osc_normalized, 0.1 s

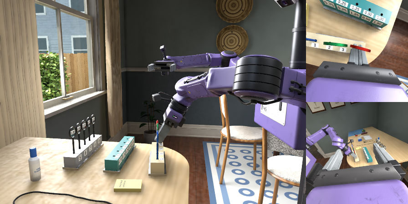R 545 -245 312, 23 97 -7, 97 -23 -1, 94. L 547 42 69, 48 1 -88, 3 -100 0, 4. Camera 540 875 364, 4 -98 -19, -100 -4 0

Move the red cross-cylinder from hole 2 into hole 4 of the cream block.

[0.000, 0.000, 0.000, 0.000, 0.000, 0.000, -1.00, 0.000, 0.000, 0.000, 0.000, 0.000, 0.000, 0.31]
